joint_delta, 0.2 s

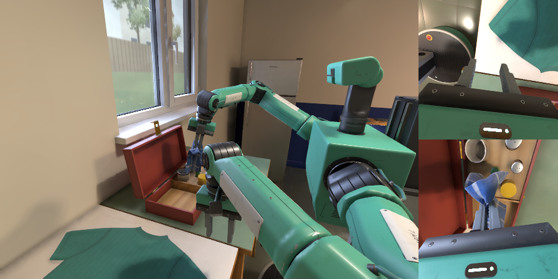R joints 119 14 -103 88 -73 81 -33, 607 17 208, 21 3 -98, -95 -23 -21, 4. L joints 138 80 -123 131 -75 96 -42, 393 377 127, -1 0 -100, 100 -1 -1, 44. Torso joints 459. Base. Camera 289 775 516, 31 -90 -31, -94 -33 2

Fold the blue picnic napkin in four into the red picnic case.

R491422486407485493593502 L500498500500500501502500 B500500500
